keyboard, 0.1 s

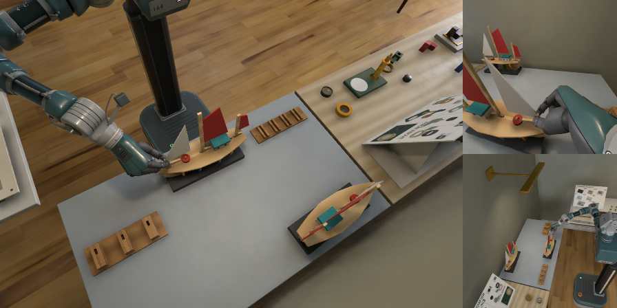R -148 685 316, 55 79 26, 44 -1 -90, 0, tips 15 40 125, 16 56 126, 7 45 63, -10 43 56, -22 42 51. Base. Camera 825, 5 89 45, 100 -6 0

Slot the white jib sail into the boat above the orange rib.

> f2
